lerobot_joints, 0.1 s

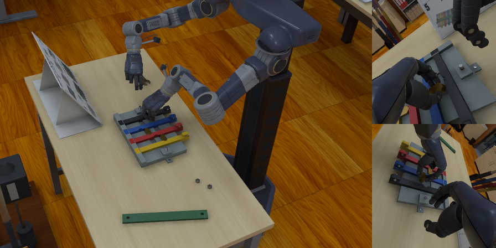R joints 69 53 -81 99 81 -77 -46, 438 -201 971, -1 0 -100, 36 93 0, 35, tips 14 22 124, 24 71 125, 7 71 126, -10 40 66, -22 39 59. L joints 8 70 -108 95 29 -75 106, 439 -60 910, 0 -11 -99, -100 -1 0, 15, tips 15 -31 124, 24 -61 125, 7 -61 125, -10 -43 56, -22 -41 51. Torso joints 664. Base. Camera 1056 1321 2307, -36 -63 -69, -89 45 5
{"right_j1.pos": 68.5, "right_j2.pos": 53.4, "right_j3.pos": -80.6, "right_j4.pos": 98.6, "right_j5.pos": 80.9, "right_j6.pos": -76.7, "right_j7.pos": -46.2, "right_grip.pos": 36, "right_thumb_x.pos": 14.5, "right_thumb_y.pos": 21.6, "right_thumb_z.pos": 124.2, "right_index_x.pos": 23.7, "right_index_y.pos": 71.2, "right_index_z.pos": 125.0, "right_middle_x.pos": 6.8, "right_middle_y.pos": 71.3, "right_middle_z.pos": 125.6, "right_ring_x.pos": -9.6, "right_ring_y.pos": 40.2, "right_ring_z.pos": 66.2, "right_little_x.pos": -21.6, "right_little_y.pos": 38.8, "right_little_z.pos": 59.3, "left_j1.pos": 7.9, "left_j2.pos": 69.5, "left_j3.pos": -107.9, "left_j4.pos": 94.8, "left_j5.pos": 28.7, "left_j6.pos": -75.4, "left_j7.pos": 105.8, "left_grip.pos": 15, "left_thumb_x.pos": 15.0, "left_thumb_y.pos": -31.4, "left_thumb_z.pos": 123.9, "left_index_x.pos": 23.9, "left_index_y.pos": -60.8, "left_index_z.pos": 125.3, "left_middle_x.pos": 6.7, "left_middle_y.pos": -61.2, "left_middle_z.pos": 125.0, "left_ring_x.pos": -9.9, "left_ring_y.pos": -43.2, "left_ring_z.pos": 55.7, "left_little_x.pos": -21.8, "left_little_y.pos": -41.5, "left_little_z.pos": 51.0, "t1.pos": 664.2, "forward.pos": 0.0, "left.pos": 0.0, "turn_left.pos": 0.0}

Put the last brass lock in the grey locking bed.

{"right_j1.pos": 68.5, "right_j2.pos": 53.4, "right_j3.pos": -80.6, "right_j4.pos": 98.6, "right_j5.pos": 80.9, "right_j6.pos": -76.7, "right_j7.pos": -46.2, "right_grip.pos": 36, "right_thumb_x.pos": 14.6, "right_thumb_y.pos": 21.1, "right_thumb_z.pos": 124.2, "right_index_x.pos": 24.0, "right_index_y.pos": 70.5, "right_index_z.pos": 125.0, "right_middle_x.pos": 6.8, "right_middle_y.pos": 71.4, "right_middle_z.pos": 125.6, "right_ring_x.pos": -9.6, "right_ring_y.pos": 40.2, "right_ring_z.pos": 66.3, "right_little_x.pos": -21.1, "right_little_y.pos": 39.7, "right_little_z.pos": 58.7, "left_j1.pos": 8.2, "left_j2.pos": 69.5, "left_j3.pos": -108.1, "left_j4.pos": 94.9, "left_j5.pos": 28.3, "left_j6.pos": -75.1, "left_j7.pos": 105.8, "left_grip.pos": 0, "left_thumb_x.pos": 17.3, "left_thumb_y.pos": -50.7, "left_thumb_z.pos": 117.2, "left_index_x.pos": 21.6, "left_index_y.pos": -50.8, "left_index_z.pos": 121.7, "left_middle_x.pos": 5.7, "left_middle_y.pos": -52.1, "left_middle_z.pos": 120.9, "left_ring_x.pos": -10.2, "left_ring_y.pos": -42.6, "left_ring_z.pos": 55.7, "left_little_x.pos": -21.4, "left_little_y.pos": -41.5, "left_little_z.pos": 50.9, "t1.pos": 664.3, "forward.pos": 0.1, "left.pos": 0.0, "turn_left.pos": 0.0}
